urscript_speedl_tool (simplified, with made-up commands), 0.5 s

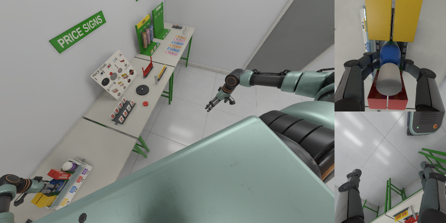R 334 620 421, 0 100 0, -91 0 -42, 126, tips 0 -75 146, 12 74 147, -12 74 147. L -690 800 -36, 1 100 -2, -94 1 35, 36, tips 0 27 146, 12 -27 147, -12 -27 146. Base. Camera 911, 0 86 51, 100 0 0

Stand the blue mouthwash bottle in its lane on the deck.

right: speedl(in_tool([0.000, 0.000, 0.000, 0.00, 0.00, 0.00]), a=5)
right: rq_move(0)
right: set_thumb([0.000, 0.000, 0.000])
right: set_index([0.000, 0.000, 0.000])
right: set_middle([0.000, 0.000, 0.000])
left: speedl(in_tool([0.001, 0.000, -0.030, 0.00, 0.00, 0.00]), a=5)
left: rq_move(164)
left: set_thumb([0.000, 0.037, 0.008])
left: set_index([0.000, -0.031, 0.006])
left: set_middle([0.000, -0.029, 0.005])
set_base([0.000, 0.000, 0.000])
